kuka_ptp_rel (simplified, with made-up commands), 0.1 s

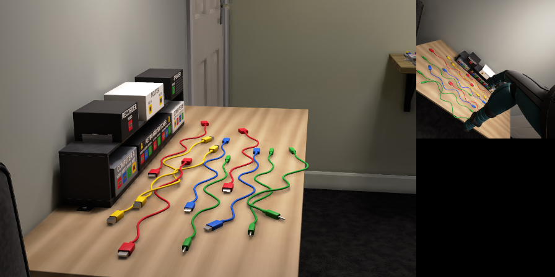R joints 5 -16 -10 112 9 48 -19, 430 -65 1172, 0 0 -100, 100 0 0, 81, tips 13 -10 103, 18 89 104, 3 90 105. Torso joints 580. Base. Camera 370 1032 1165, 26 -92 -28, -96 -27 -1

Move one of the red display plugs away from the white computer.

PTP_REL {A1 -0.01, A2 0.19, A3 -0.11, A4 -0.12, A5 0.11, A6 -0.01, A7 -0.15}
SET_base({forward 6.8, left -7.3, turn_left 0.26})
